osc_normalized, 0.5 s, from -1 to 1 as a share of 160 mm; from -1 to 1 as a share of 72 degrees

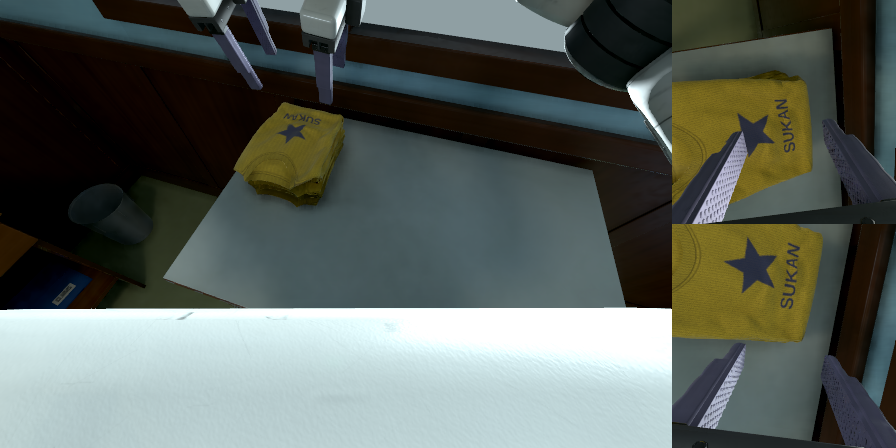R 616 6 987, 31 1 -95, 91 -29 30, 75. L 662 147 987, 25 -18 -95, 91 -29 30, 75. Base. Head 0 60. Camera 136 0 1261, 50 0 -87, 0 -100 0

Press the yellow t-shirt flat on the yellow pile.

[-0.096, 0.000, 0.075, 0.008, 0.029, -0.001, -0.17, -0.075, 0.056, 0.073, 0.008, 0.032, 0.000, -0.17, 0.000, 0.000, 0.000, 0.000, 0.000]
